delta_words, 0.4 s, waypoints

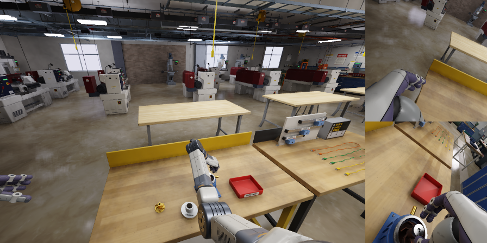R 160 607 648, 0 100 4, 98 -1 21, 32, tips 15 23 124, 24 70 125, 7 71 125, -10 40 66, -21 39 59. L -440 329 285, 61 59 53, 72 -14 -68, 96, tips 15 12 123, 21 -106 124, 4 -106 125, -13 -107 122, -28 -104 102. Base. Camera 1643, 0 40 92, 100 0 0

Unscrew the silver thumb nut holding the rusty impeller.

R left 1 down 21 tipnear 2 cw 19 close 1t499500500i500501500m500500501r500500500l500500501 L right 1 near 1 tipaway 0 B500500500
